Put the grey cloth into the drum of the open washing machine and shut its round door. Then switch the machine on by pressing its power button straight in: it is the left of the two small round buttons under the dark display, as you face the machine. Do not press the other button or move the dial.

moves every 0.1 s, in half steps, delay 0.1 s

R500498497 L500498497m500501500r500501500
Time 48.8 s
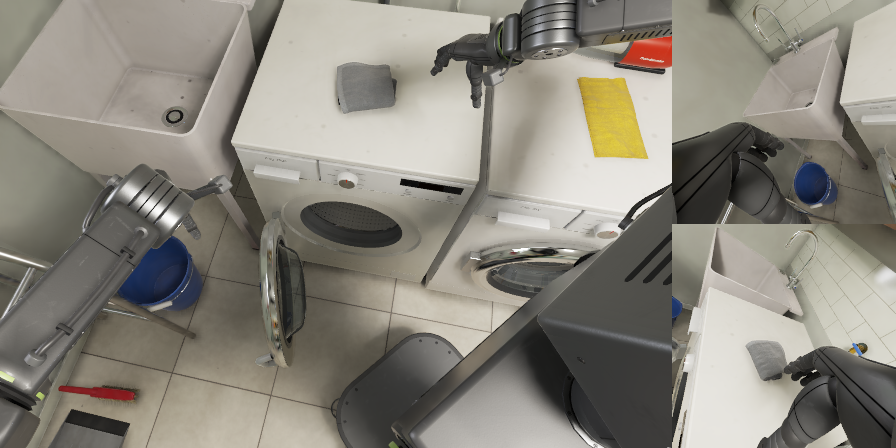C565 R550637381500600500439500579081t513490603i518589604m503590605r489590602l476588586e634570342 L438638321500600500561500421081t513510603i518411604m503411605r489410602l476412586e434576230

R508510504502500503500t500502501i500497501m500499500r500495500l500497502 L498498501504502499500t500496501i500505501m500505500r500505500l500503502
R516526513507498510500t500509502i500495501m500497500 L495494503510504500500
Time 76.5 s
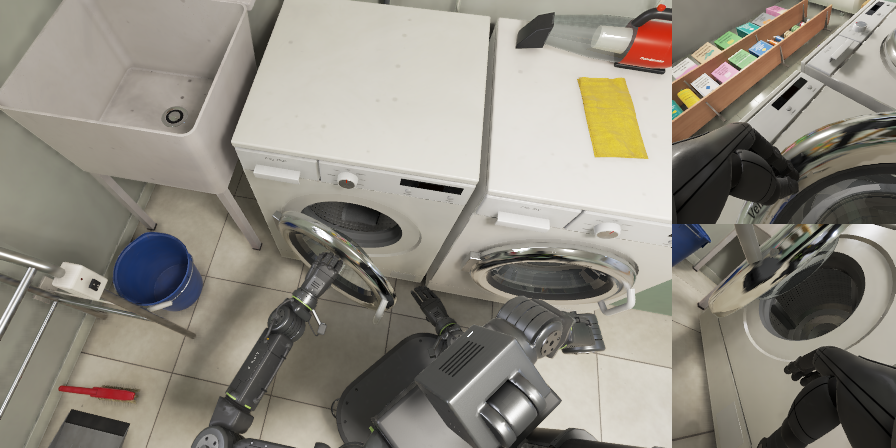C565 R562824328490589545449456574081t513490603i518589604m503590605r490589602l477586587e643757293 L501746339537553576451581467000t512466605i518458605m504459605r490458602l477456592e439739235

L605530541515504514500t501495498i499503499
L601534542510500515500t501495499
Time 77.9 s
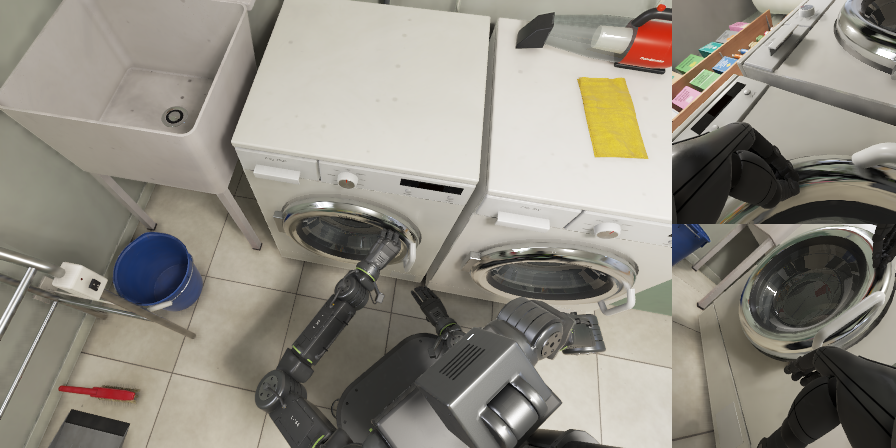C565 R562824328490589545450456574081t513490603i518589604m503590605r490589602l477586587e643757293 L534756359528549582440576476000t513468604i518460605m504464602r491466598l478459591e463755259

R501500502 L501508522m499495503
hold
L498508518
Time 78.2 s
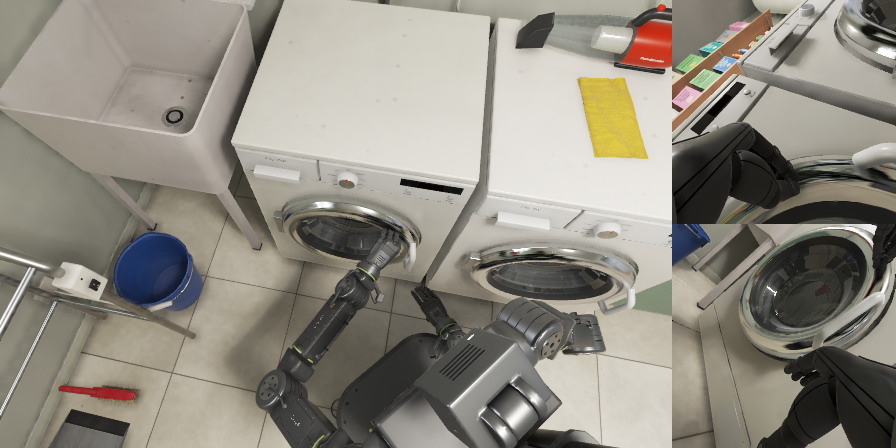C565 R562824328490589545450456574081t513490603i518589604m503590605r490589602l477586587e643757293 L534756359528549582440576476000t513468605i518460604m504465601r491467597l478460590e463755259

R498502501 L495508503i500499500
L491506484
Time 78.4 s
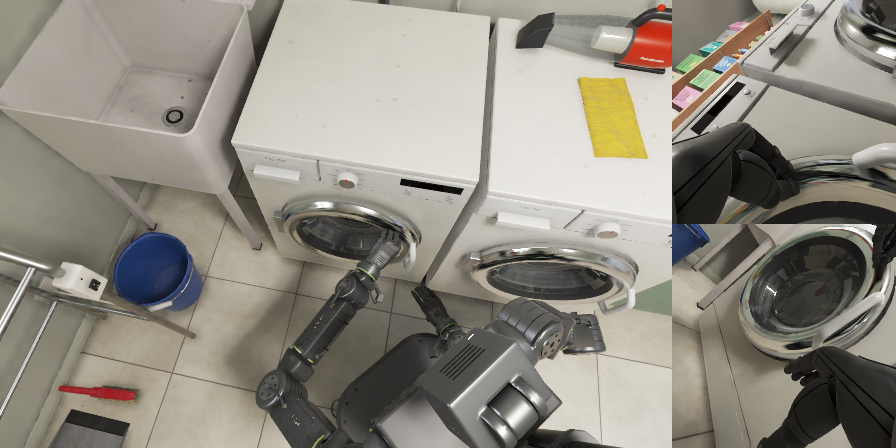C565 R562824328490589545450456574081t513490603i518589604m503590605r490589602l477586587e643757293 L534756359528549582440576476000t513468604i518460604m504465602r491466597l478460591e463755259

L481494459500500500500
R500500500 L473476441503498500500t500496499
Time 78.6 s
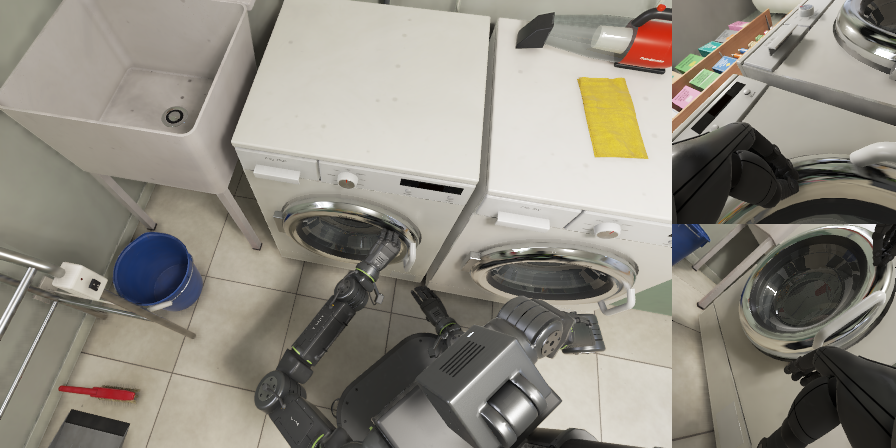C565 R562824328490589545450457575081t513490603i518589604m503590605r490589602l477586587e643757293 L534757358528549582440576475000t513466604i518458605m503460604r490461601l477457592e462755258

L463444445510492500500
L460418465516488501500
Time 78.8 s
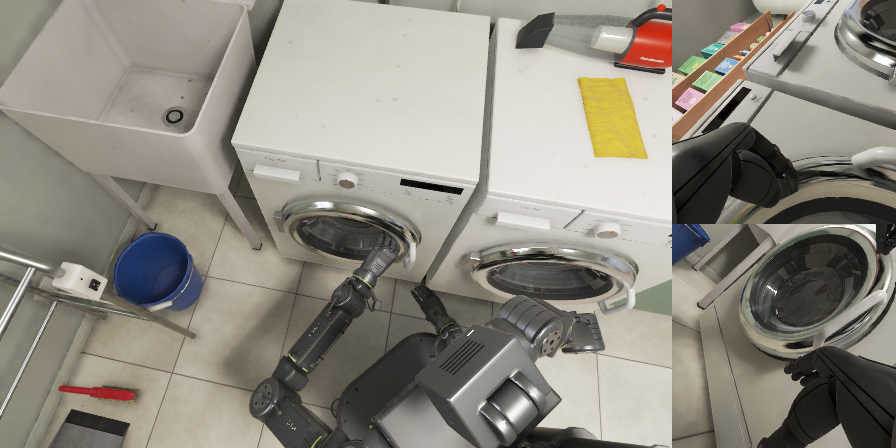C565 R562824328490589545450457575081t513490603i518589604m503590605r490589602l477586587e643757293 L531755352527549583440576475000t512465604i518457605m503460604r490458602l477456592e460756254

L470400489517482503500
L485392506516480501500
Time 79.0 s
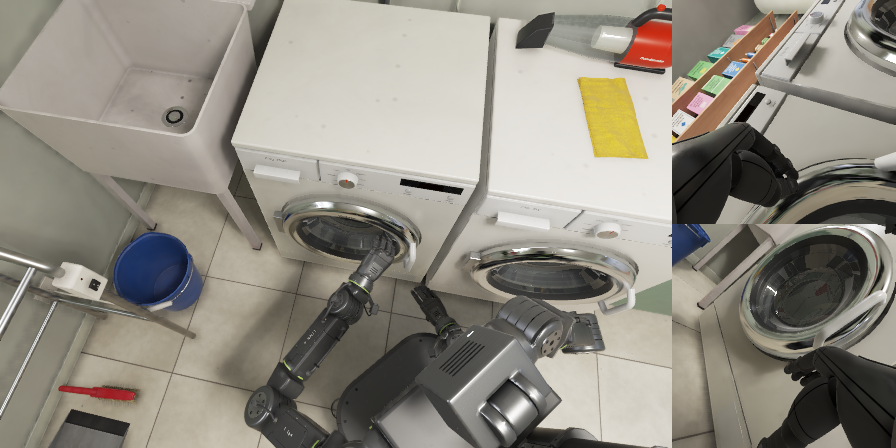C565 R562824328490589545449456575081t513490603i518589604m503590605r490589602l477586587e643757293 L527747350523544587440577477000t512465604i518457605m503460604r490458602l477456592e457756250

L497392517513478501500
L504400519512480499500
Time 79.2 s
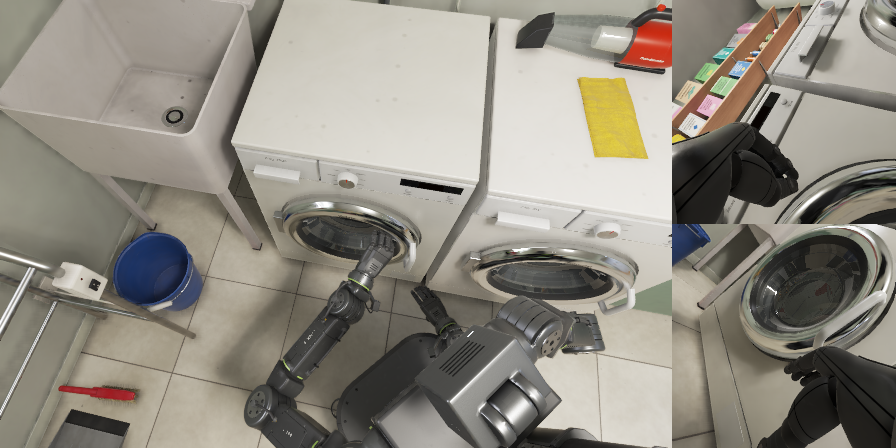C565 R562824328490589545449456575081t513490603i518589604m503590605r490589602l477586587e643757293 L526735351516540590442578476000t512465604i518457605m503460605r490458602l477456592e458755252

L506420515510484500500
L504442509507488500500e512492531
